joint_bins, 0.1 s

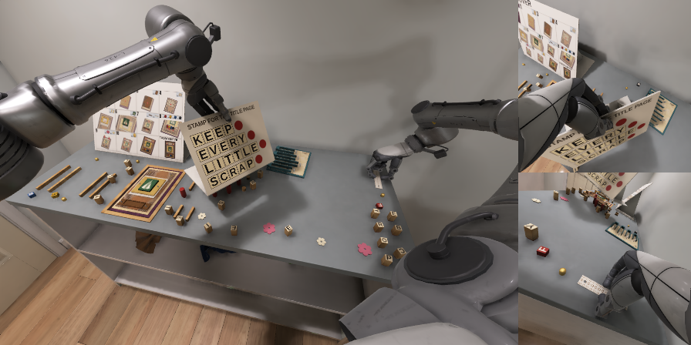R joints 38 99 -70 68 157 -65 -87, 422 -697 4, -8 11 -99, 70 71 2, 6, tips 17 35 122, 18 66 124, 7 47 78, -11 43 69. L joints 96 16 -60 75 83 -84 102, 654 -211 259, -37 -48 -80, -86 -16 49, 0, tips 17 -41 133, 24 -54 135, 6 -54 133, -11 -52 131. Torso joints 647. Base. Head -28 41. Camera 130 -43 533, 66 -35 -66, -47 -88 0

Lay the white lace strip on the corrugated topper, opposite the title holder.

128 128 128 128 128 128 128 0 128 128 128 128 128 128 128 128 128 128 128 127 128 128 128 128 128 128 128 0 128 128 128 128 128 128 128 128 128 128 128 128 128 128 128 128 128 128
